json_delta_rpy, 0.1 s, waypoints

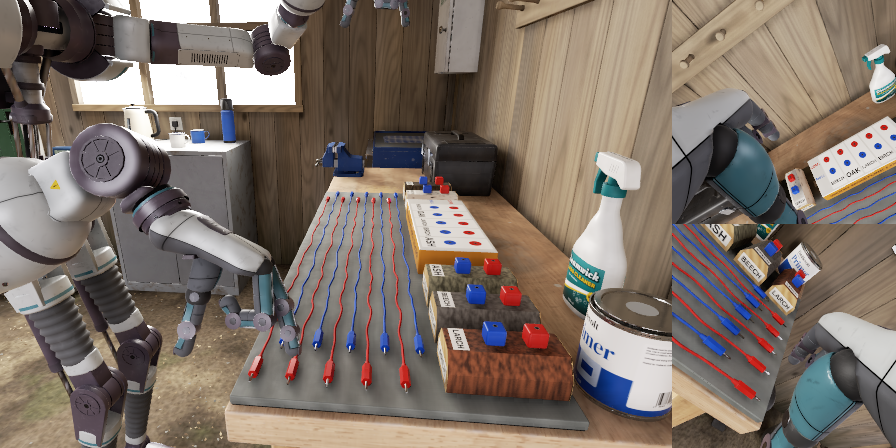R 592 -478 78, 8 -26 -96, 100 0 8, 82, tips 21 -13 152, 22 125 154, 8 54 93. L 745 149 513, 0 0 -100, -100 0 0, 83, tips 22 13 152, 22 -125 154, 8 -55 93. Base. Camera 749 -879 377, -9 94 -33, 100 9 0

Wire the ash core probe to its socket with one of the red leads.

{"right": {"position": {"x": -0.7, "y": 1.2, "z": -0.5}, "grip": 0.62, "thumb": {"thumb_x": -0.1, "thumb_y": 5.9, "thumb_z": 0.8}, "index": {"index_x": 0.0, "index_y": -9.8, "index_z": 0.6}, "middle": {"middle_x": 0.0, "middle_y": 0.0, "middle_z": -0.1}}, "left": {"position": {"x": -4.7, "y": 6.7, "z": -10.8}, "rotation": {"roll": 0.1, "pitch": 0.1, "yaw": 0.1}, "grip": 0.62, "thumb": {"thumb_x": -0.1, "thumb_y": -5.9, "thumb_z": 1.3}, "index": {"index_x": -0.1, "index_y": 10.3, "index_z": 1.1}, "middle": {"middle_x": 0.0, "middle_y": 0.0, "middle_z": -0.1}}, "base": {"forward": -0.1, "left": 0.1, "turn_left": 0.0}}
